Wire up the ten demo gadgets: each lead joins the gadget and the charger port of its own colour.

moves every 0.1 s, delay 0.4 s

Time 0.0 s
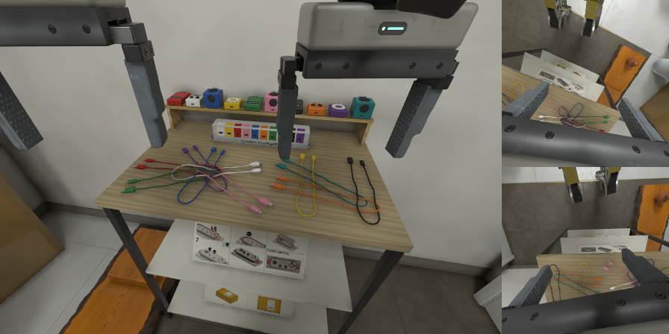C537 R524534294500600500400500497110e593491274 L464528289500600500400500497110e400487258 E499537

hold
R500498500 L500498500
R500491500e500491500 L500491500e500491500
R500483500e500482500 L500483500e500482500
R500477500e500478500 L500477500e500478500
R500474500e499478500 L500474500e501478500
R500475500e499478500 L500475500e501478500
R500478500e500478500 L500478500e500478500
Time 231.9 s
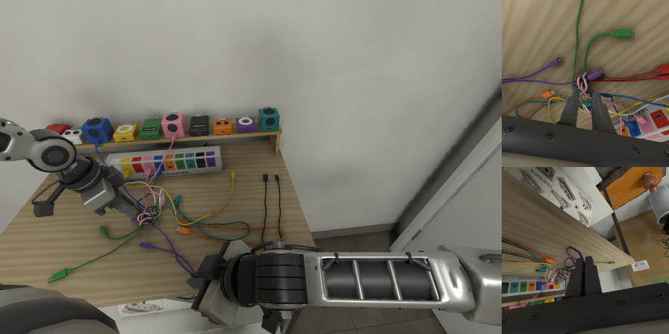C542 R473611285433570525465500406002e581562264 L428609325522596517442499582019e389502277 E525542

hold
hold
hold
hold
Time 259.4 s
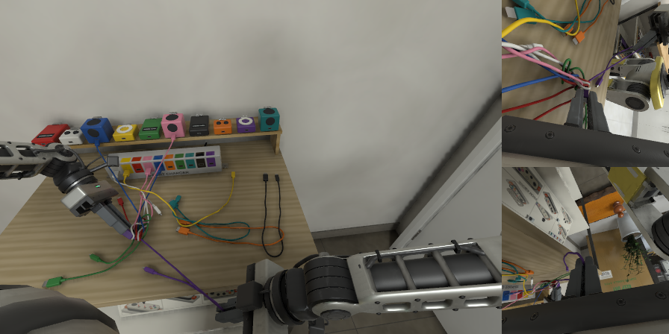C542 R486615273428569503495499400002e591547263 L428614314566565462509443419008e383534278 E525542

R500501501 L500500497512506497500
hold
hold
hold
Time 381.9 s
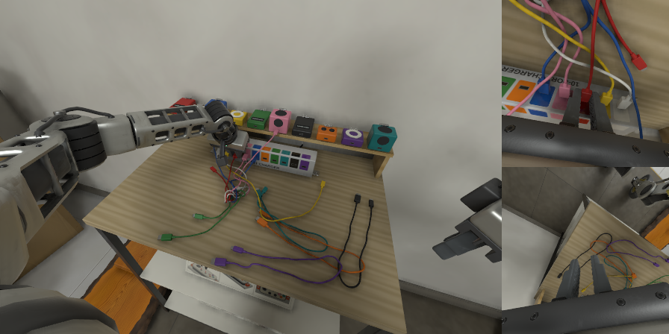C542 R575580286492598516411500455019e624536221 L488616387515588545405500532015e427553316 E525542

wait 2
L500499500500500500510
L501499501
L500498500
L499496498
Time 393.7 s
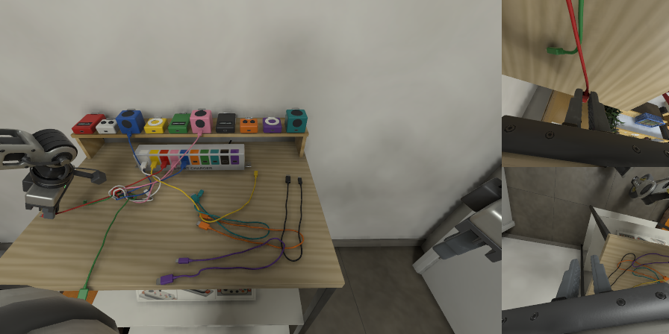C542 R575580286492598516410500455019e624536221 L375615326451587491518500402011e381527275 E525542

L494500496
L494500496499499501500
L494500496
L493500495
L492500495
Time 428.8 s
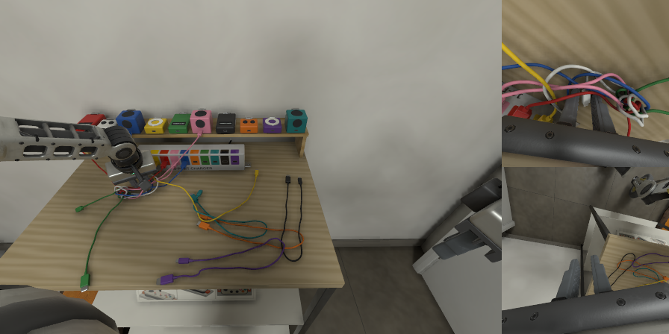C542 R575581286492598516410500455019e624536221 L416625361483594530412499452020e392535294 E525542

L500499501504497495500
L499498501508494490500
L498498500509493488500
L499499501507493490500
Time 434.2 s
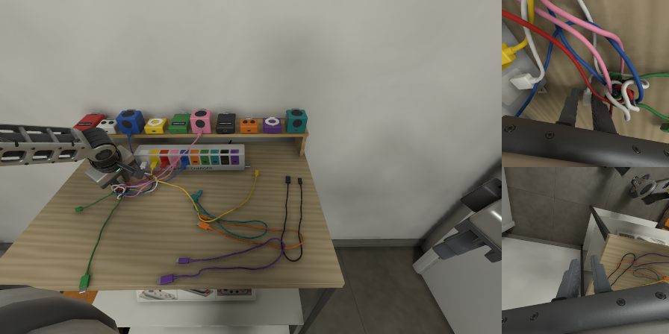C542 R575581286492598516410500455019e624536221 L400624363476591534448518417022e388535287 E525542

hold
L495498501498497501500
L490494502496494502500
L486489503494491502500
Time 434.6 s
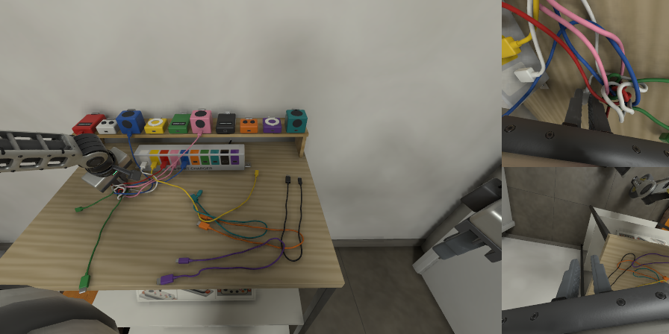C542 R575581286492598516410500455019e624536221 L400624363481589541451528417011e386535285 E525542

L483486501492488503500
L481486498491487503500
L481486497491487504500
L480487496492487504500
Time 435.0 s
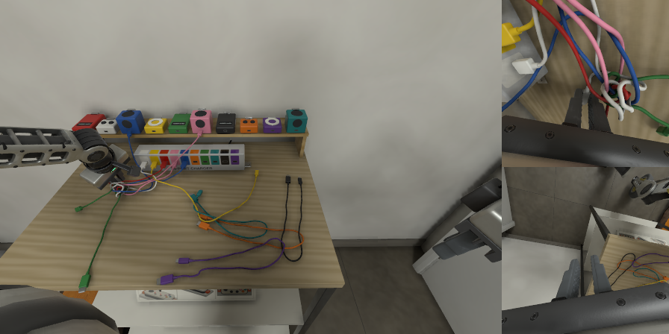C542 R575581286492598516410500455019e624536221 L396622363476591534458522412011e387535286 E525542

L480488496493488503500
L481491495494491502500
L484494495495493502500
L487496496497495501500
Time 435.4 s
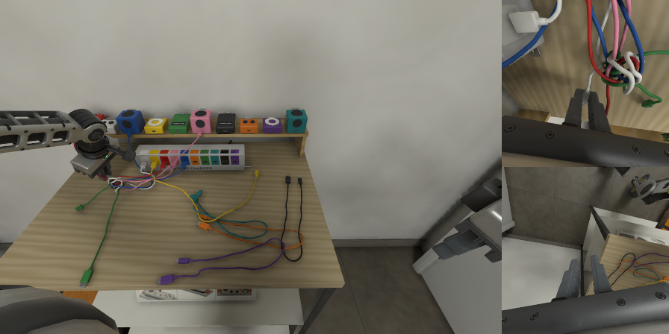C542 R575581286492598516410500455019e624536221 L388616362466593517475509403011e389535289 E525542

L491498497498497501500
hold
hold
hold
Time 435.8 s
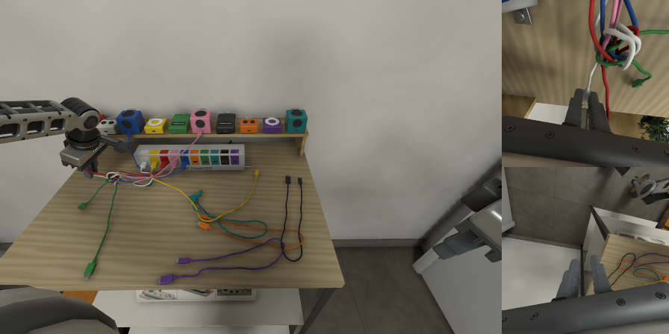C542 R575581286492598516410500455019e624536221 L381613360463593506486501401011e390535291 E525542

hold
L499500500
L497500500
L495500499
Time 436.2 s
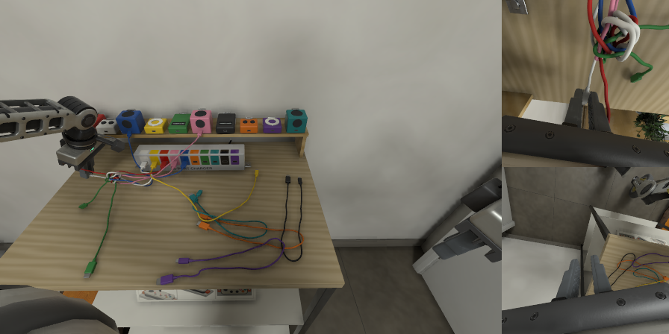C542 R575581286492598516410500455019e624536221 L380613360462593505487500401011e390535291 E525542

L494500499
L494500499500499500500
L494500499
L493500498
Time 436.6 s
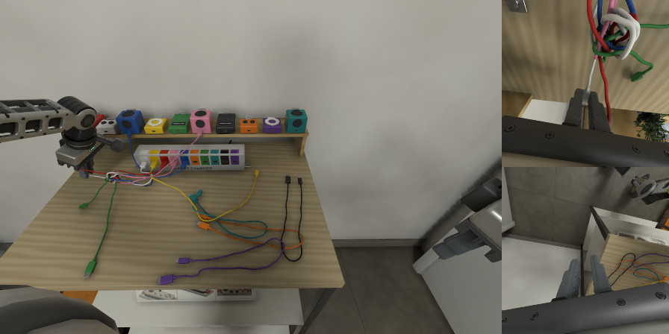C542 R575581286492598516410500455019e624536221 L379613359462593505487500401011e390535291 E525542

L493500498
L493500499500499500500
L493500499
L494500499
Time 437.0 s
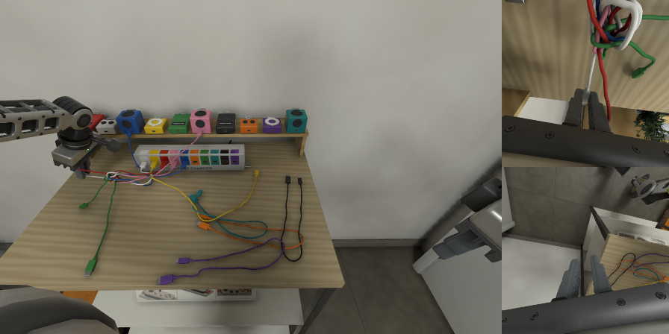C542 R575581286492598516410500455019e624536221 L377613359462593504488500401011e389535290 E525542

L493500499500499501500
L492500499
L492501498500499500500
L492500498
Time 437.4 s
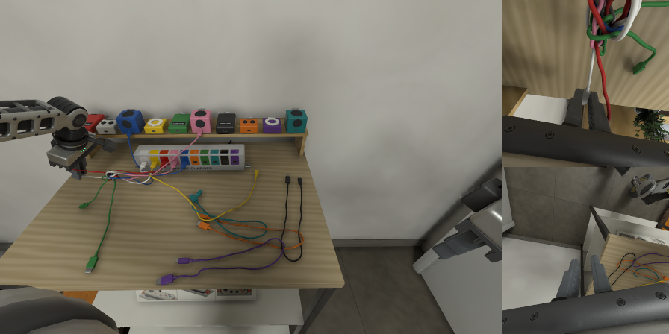C542 R575581286492598516410500455019e624536221 L374613359463593504489500401011e389535290 E525542

L492500498500499501500
L491500498
L490501498500499501500
L490501498
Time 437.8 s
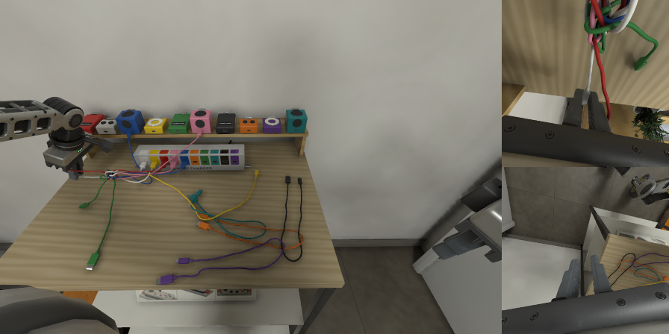C542 R575581286492598516410500455019e624536221 L372613358463593504490500400011e389535289 E525542

L500500500500500500500
L502500499500500501500
hold
L498500499
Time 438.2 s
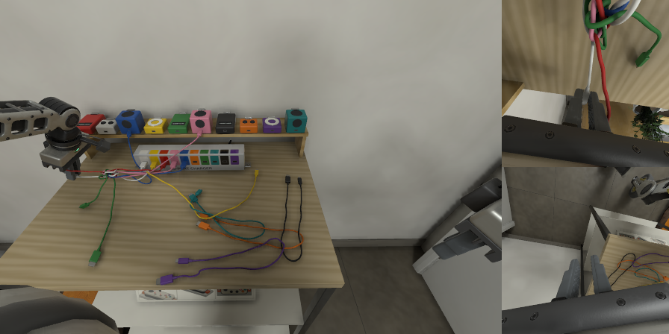C542 R575581286492598516410500455019e624536221 L370613358463593504491500400011e389535289 E525542

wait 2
L503499502
L507497504
L512494507499501500500
L516490510499502499500
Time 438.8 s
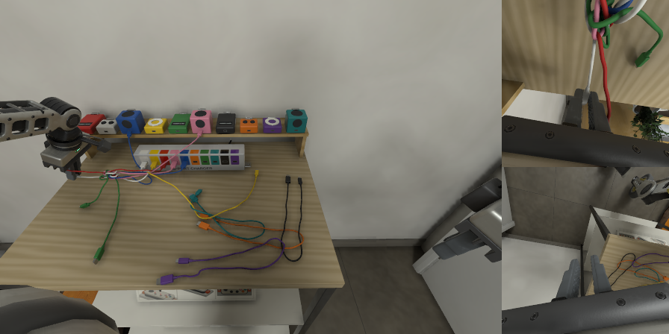C542 R575581286492598516410500455019e624536221 L371613358463593504491500400011e389535289 E525542

L516486509500503499500
L513484507500503499500
L510481504500503498500
L508480503
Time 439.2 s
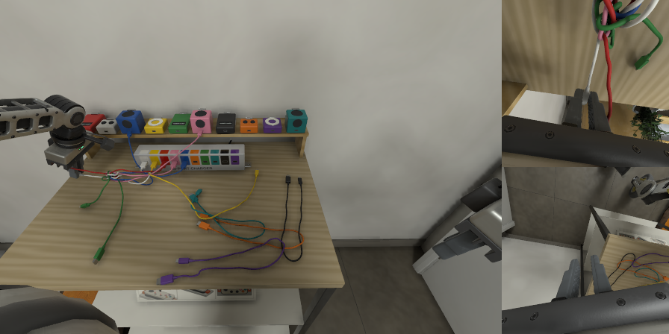C542 R575581286492598516410500455019e624536221 L375611360463593503491500400011e390535291 E525542

L505481500499502499500
L503484499
L501488499500501500500
L501491498
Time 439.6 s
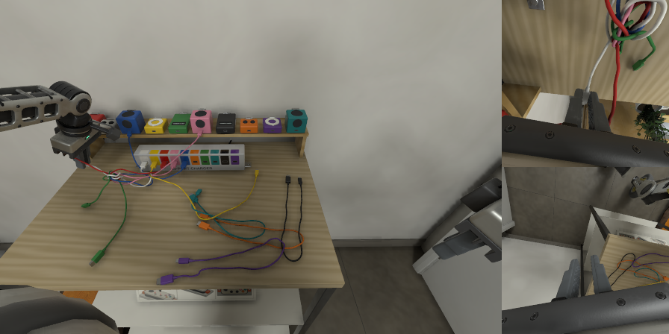C542 R575581286492598516410500455019e624536221 L380603363465593505486500401011e390534291 E525542

hold
hold
hold
hold
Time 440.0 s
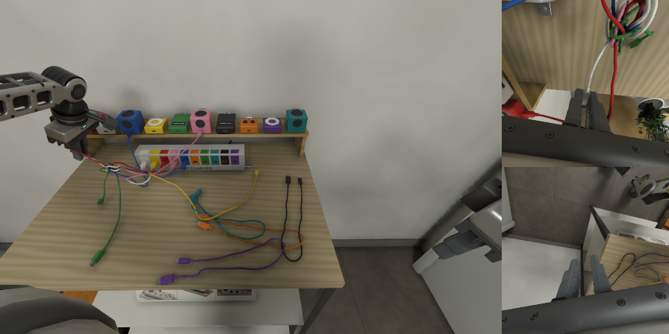C542 R575581286492598516410500455019e624536221 L381598363465594505484499401011e389533290 E525542

hold
L500499502500504500500
L500499504500509500500
L499500506501513501500
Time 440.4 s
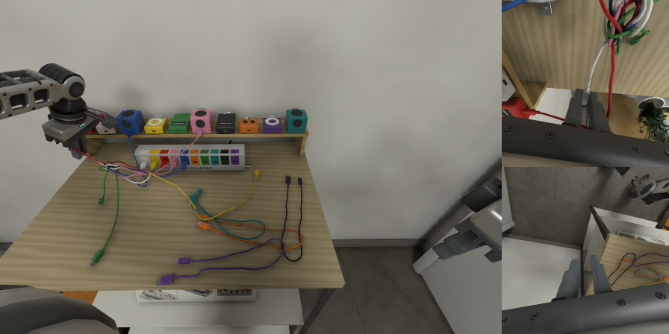C542 R575581286492598516410500455019e624536221 L381597362465594505484499401011e389533289 E525542

L499501507501517501500
L499500507501518501500
L499500507501518501500
L500500508501518501500
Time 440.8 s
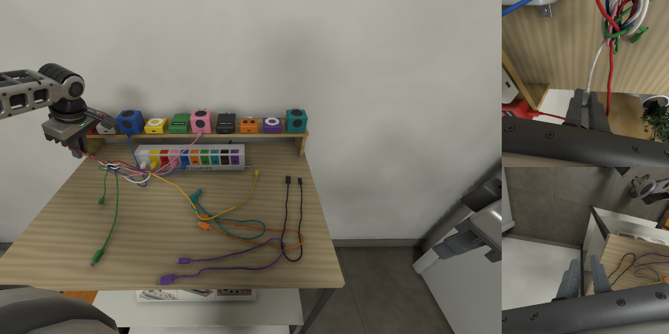C542 R575581286492598516410500455019e624536221 L381597364466594508476499403011e388533289 E525542

L500500507500519501500
L500499507500519501500
L500499507501518501500
L501499508501518501500
